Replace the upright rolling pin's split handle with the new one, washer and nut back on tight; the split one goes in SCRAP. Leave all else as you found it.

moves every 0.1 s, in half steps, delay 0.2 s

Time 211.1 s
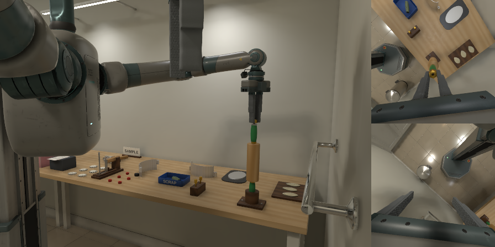C507 R501489341500600500486500599128e449441277 L575527532500600500589500546023e496468562

L499504503500646500500
L498504501500646500500
L498504501499646498500
L498504501499646498500
L499504503499646498500
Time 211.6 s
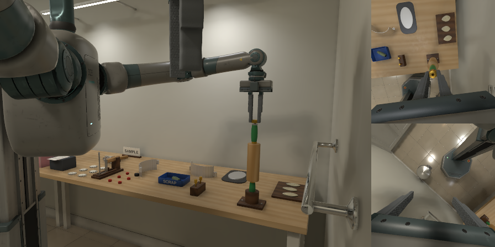C507 R501489341500600500486500599128e449441277 L575527532500600500585500448023e496469562

L499504503499644498500
L499504503499644498500e502500499
L499504503499646498500
L498504501499646498500
L498504501499646498500
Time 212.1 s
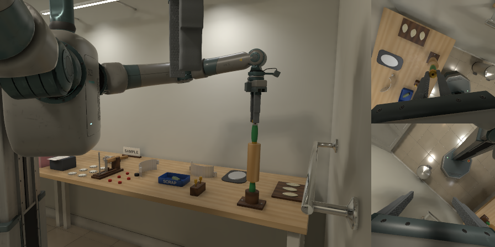C507 R501489341500600500486500599128e449441277 L575527532499600500498500400023e496471562

L498504501499646498500
L499504503499646498500
L501504502499646498500
L501504502499646498500
L500504500499646498500
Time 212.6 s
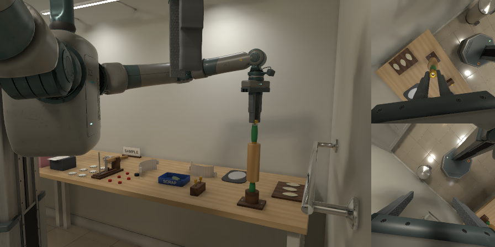C507 R501489341500600500486500599128e449441277 L575527532500600500408500461023e496471562

L498504501499646498500
L498504501499646498500
L498504501499646498500
L498504501499642498500
L498504501499618498500
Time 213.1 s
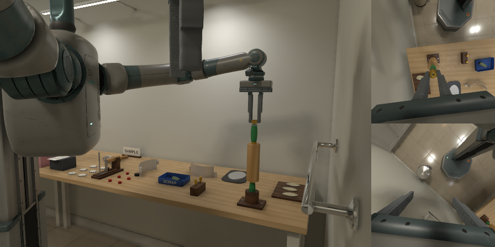C507 R501489341500600500486500599128e449441277 L575527532500600500414500551023e497472562

L498504501499590498500
L498504501499558498500
L498504501499536498511
hold
hold
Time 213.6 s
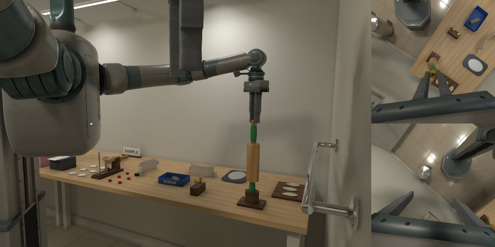C507 R501489341500600500486500599128e449441277 L575527532500600500476500597023e497473562

hold
L496496501500494500500
L498496501500454500500e502494495
L498496501500410500500
L498498501500374500500
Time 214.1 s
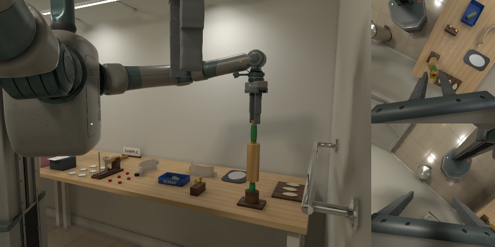C507 R501489341500600500486500599128e449441277 L575528532500600500483500599034e496473562

L497498503500360500500
L497498503500356500500
L497496503499356498500
L496496501499356498500e503492497
L496498501499356498500
